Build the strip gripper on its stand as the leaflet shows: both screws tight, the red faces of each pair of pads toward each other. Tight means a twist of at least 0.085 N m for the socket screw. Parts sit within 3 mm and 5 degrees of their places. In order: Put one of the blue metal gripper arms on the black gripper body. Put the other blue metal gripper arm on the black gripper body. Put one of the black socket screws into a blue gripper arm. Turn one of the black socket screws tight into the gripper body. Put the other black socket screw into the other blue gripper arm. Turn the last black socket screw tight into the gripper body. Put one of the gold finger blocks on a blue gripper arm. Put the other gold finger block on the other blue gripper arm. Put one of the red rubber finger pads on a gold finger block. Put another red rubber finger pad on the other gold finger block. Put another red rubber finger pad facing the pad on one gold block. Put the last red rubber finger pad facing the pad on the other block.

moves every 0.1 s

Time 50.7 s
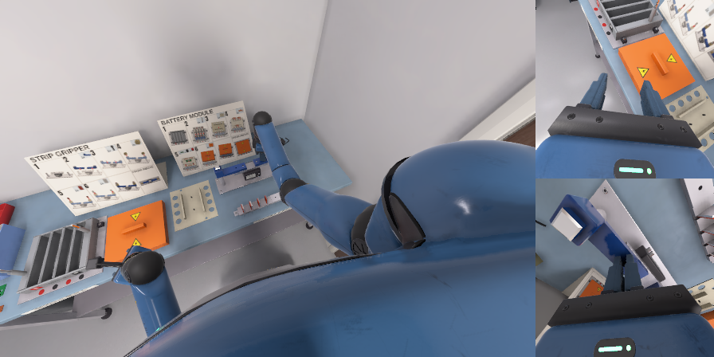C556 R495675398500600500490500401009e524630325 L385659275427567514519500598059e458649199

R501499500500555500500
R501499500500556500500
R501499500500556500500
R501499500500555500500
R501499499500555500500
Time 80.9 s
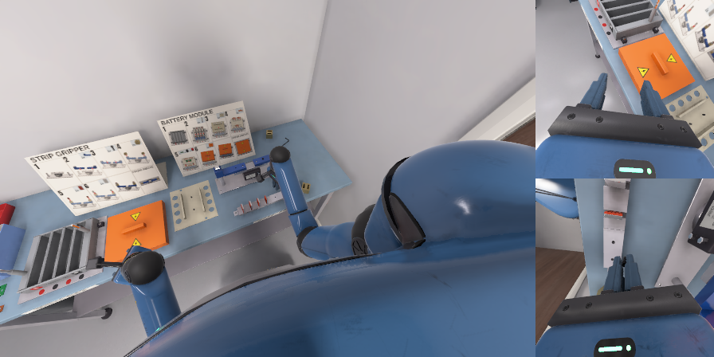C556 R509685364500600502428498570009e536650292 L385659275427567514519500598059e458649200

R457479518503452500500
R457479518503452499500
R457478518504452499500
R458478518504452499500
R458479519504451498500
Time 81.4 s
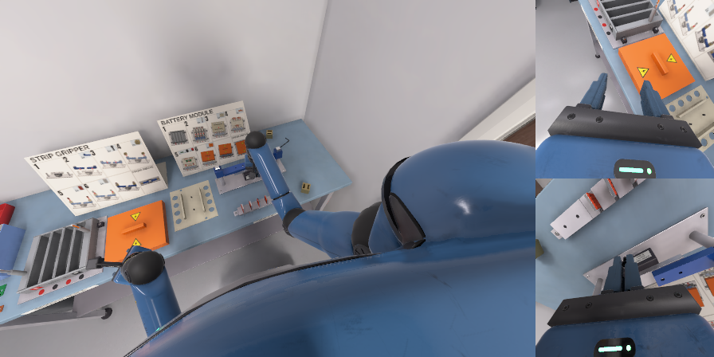C556 R486673374497600507401498485009e524643305 L385659275427567514519500598059e458649200

R458480518503452497500
R460483517502453496500
R464487515501455496500
R471493512499460497500
R478499508497467497500
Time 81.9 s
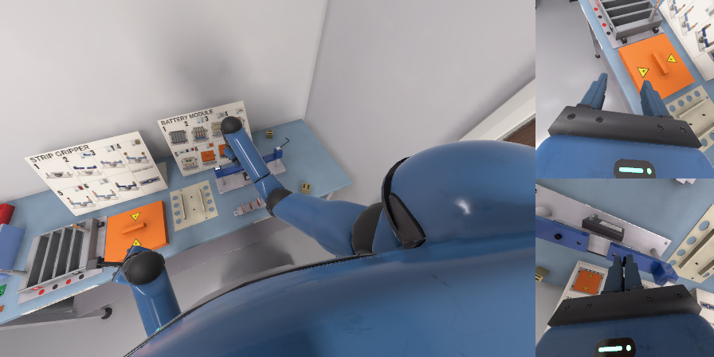C556 R467665382497600507441504419009e511631317 L385659275427567514519500598059e458649199

R487504504496477498500
R494507502496485498500
R498505501498492499500
hold
hold
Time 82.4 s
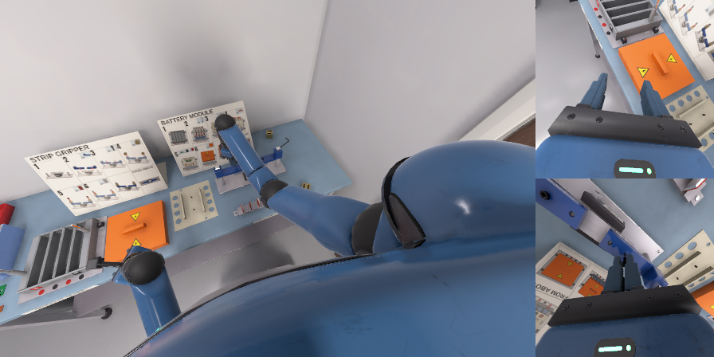C556 R462667384500600501470501404009e507626320 L385659275427567514519500598059e458649199

hold
hold
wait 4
R500501499
R501503500
R501505500499501500500
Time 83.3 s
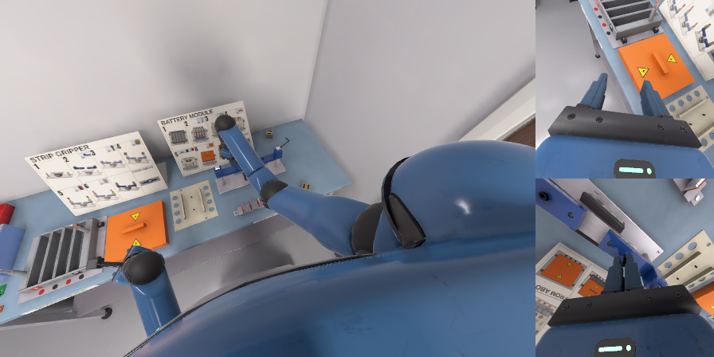C556 R462668384500600501470501405009e508626320 L385659275427567514519500598059e458649200

R501506500
R500505500
R500505500
R500505500
R500505500
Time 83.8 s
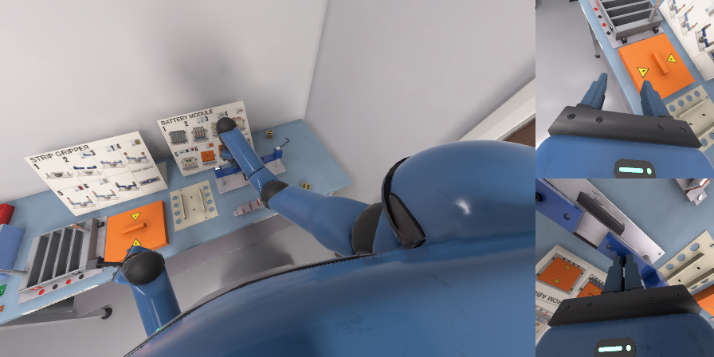C556 R462671384500600500469500405009e508627320 L385659275427567514519500598059e458649199

R500505500
R500505500
R501505500
R501505500
R500504500
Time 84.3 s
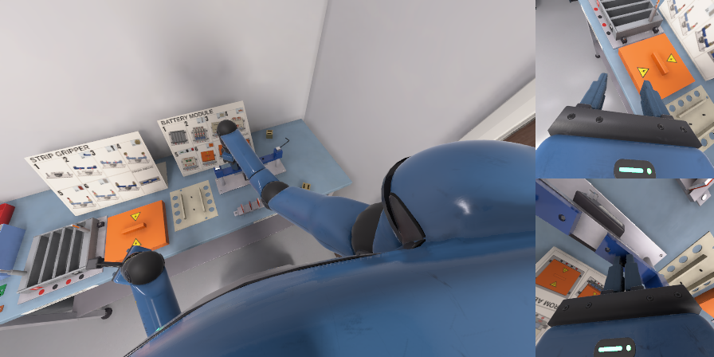C556 R462674384500600500469500405009e508627320 L385659275427567514519500598059e458649199

hold
R500502500500500499500
hold
hold
R500502500500522500500
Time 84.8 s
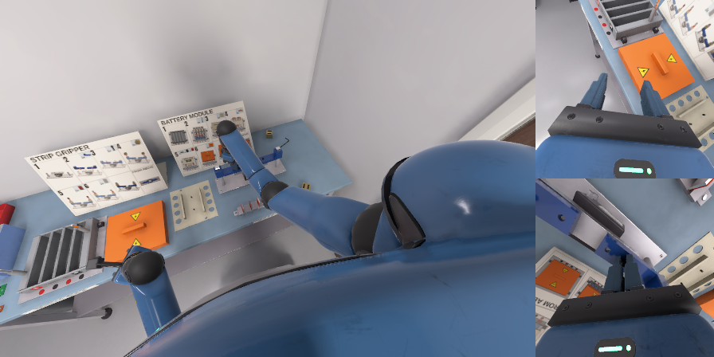C556 R462674384500600500469500405009e508627320 L385659276427567514519500598059e458649200

R500502500500544500500
R500502500500552500500
R500502500500553500500
R501502501500553500500
R501502501500554500500
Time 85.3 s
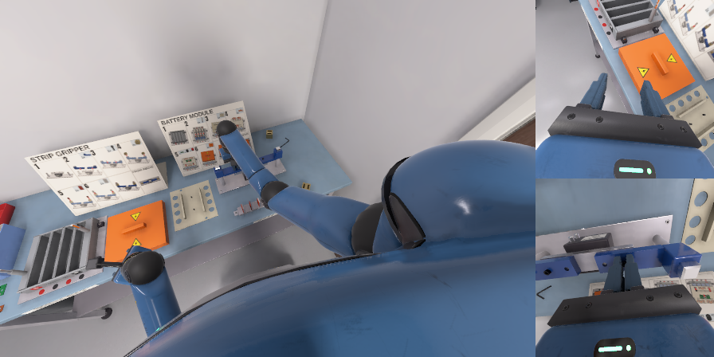C556 R462674384500600500410500457009e508627320 L385659276427567514519500598059e458649200

R501502501500554500500
R501502501500553500500
R501502501500553500500
R501502501500553500500
R501502501500553500500
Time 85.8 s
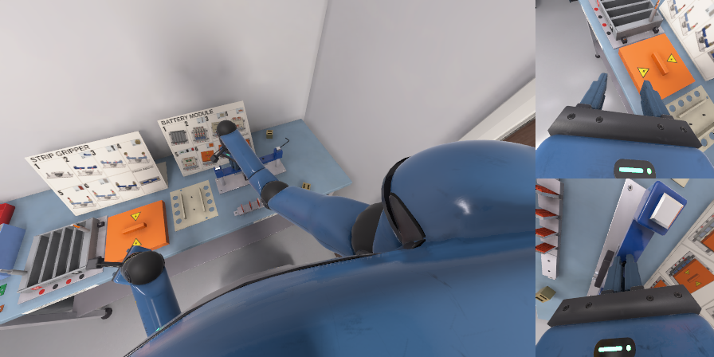C556 R462674384500600500421500561009e508627320 L385659276427567514519500598059e458649200

R501502501500554500500
R502502500500554500500
R502502500500553500500
R502502500500553499500
R502502500500553499500
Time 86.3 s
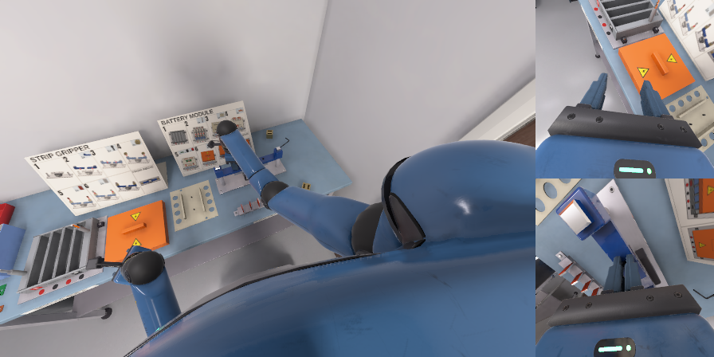C556 R462675384500600500509500600009e508627320 L385659275427567514519500598059e458649200

R502502500500553500500
R502502500500550500510
R502502500500532499506
hold
hold
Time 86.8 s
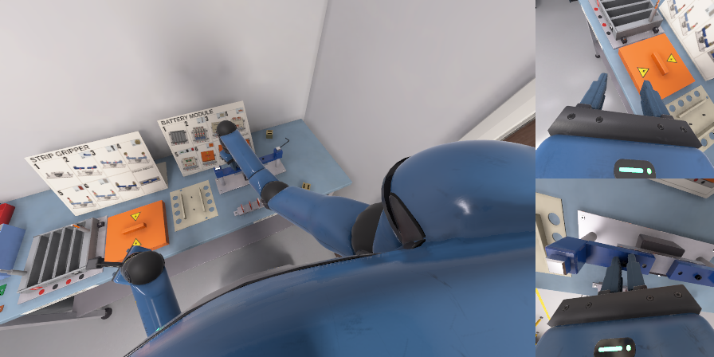C556 R462675384500600500569500572018e508627320 L385659275427567514519500598059e458649200

R500500500500500500500
hold
hold
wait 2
R500500500500477500500
R500500500500454500500
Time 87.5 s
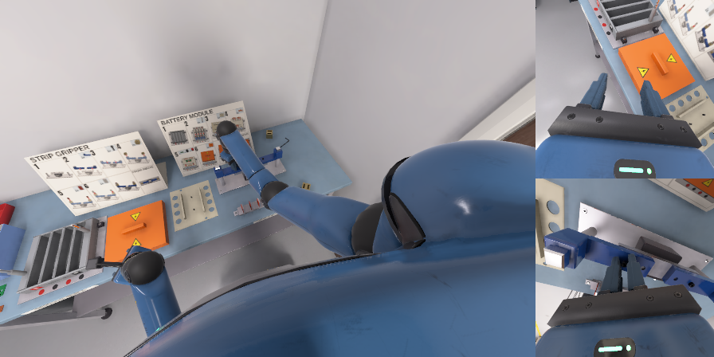C556 R462675384500600500550500586015e508627320 L385659275427567514519500598059e458649200

R500500500500446500500
R501500500500445500500
R501500499500444500500
R500500499500444500500
R500500500500445500500
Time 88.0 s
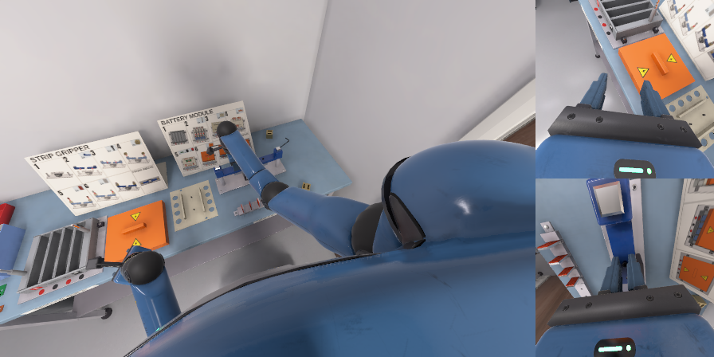C556 R462675384500600500450500587015e508627320 L385659275427567514519500598059e458649200

R500500500500445500500
R500500501500445500500
R500499500500445499500
R501499500500445499500
R500499500500445500500
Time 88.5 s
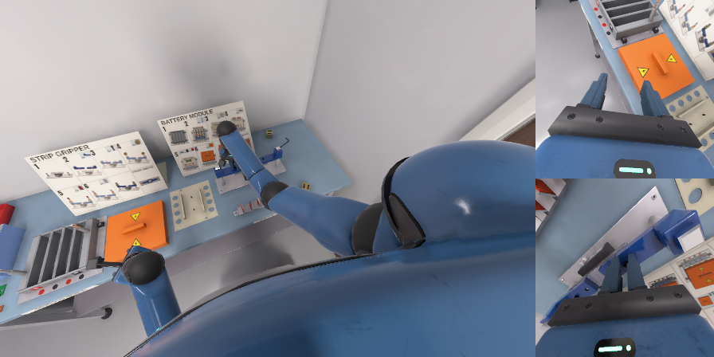C556 R462675384500600500400500501015e508627320 L385659275427567514519500598059e458649199

R500500500500445500500
R500500500500445500500
R500499500500445500500
R500499500500445500500
R500499500500445500500
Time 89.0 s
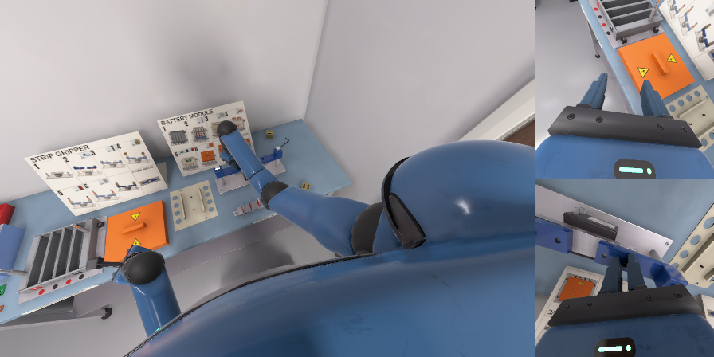C556 R462675384500600500449500414015e508627320 L385659275427567514519500598059e458649200

R500500500500445500500
R500500500500445499500
R500499500500445499500
R500499500500445500500
R500500500500445500500
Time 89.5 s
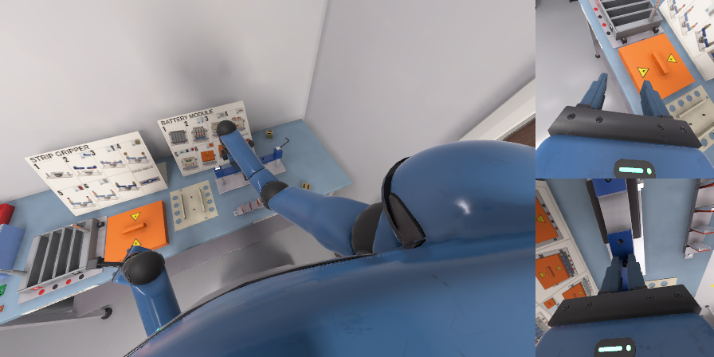C556 R462675384500600500549500413015e508627320 L385659275427567514519500598059e458649200

R500500499500445500500
R500499499500445500500
R500499500500445500500
R500500500500445500500
R500500500500444500500
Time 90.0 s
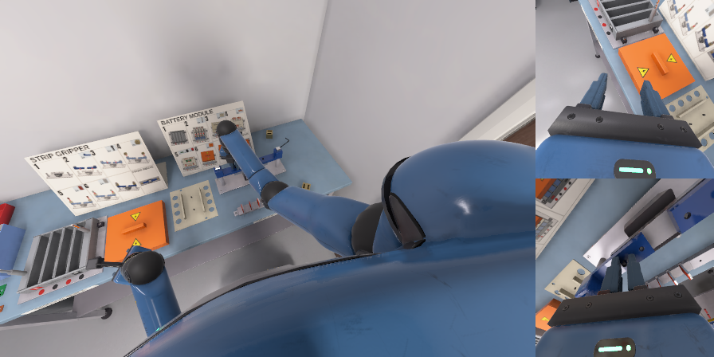C556 R462675384500600500600500499015e508627320 L385659275427567514519500598059e458649200

R501500500500448500500
R501499500500468500500
hold
hold
R500500500500500500485
hold
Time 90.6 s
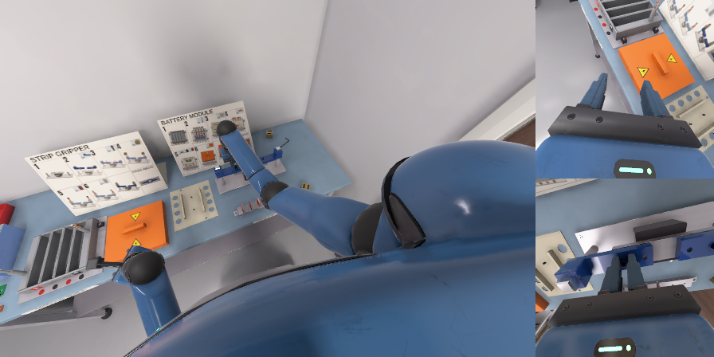C556 R462674384500600500593500537015e508627320 L385659275427567514519500598059e458649200

hold
hold
hold
hold
hold
hold
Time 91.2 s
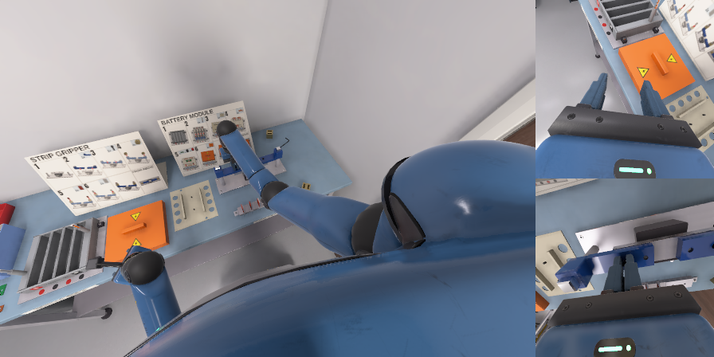C556 R462675384500600500593500537009e508627320 L385659275427567514519500598059e458649200

R501499500500523500500
R501499500500547500500
R501499500500555500500
R501499500500555500500
R501499500500556500500
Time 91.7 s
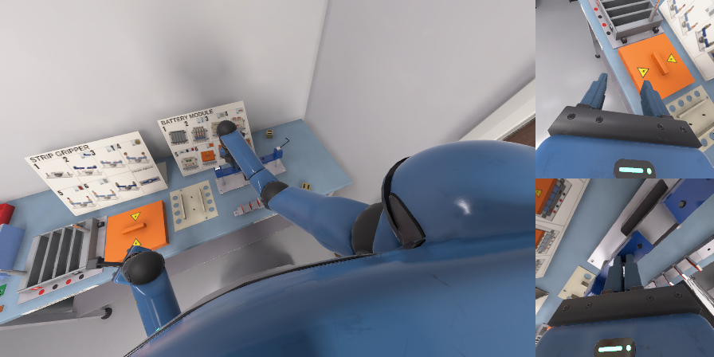C556 R462675384500600500596500473009e508627320 L385659275427567514519500598059e458649199

R501499500500556500500
R501499500500555500500
R501499500500555500500
R501499500500556500500
R501499500500556500500
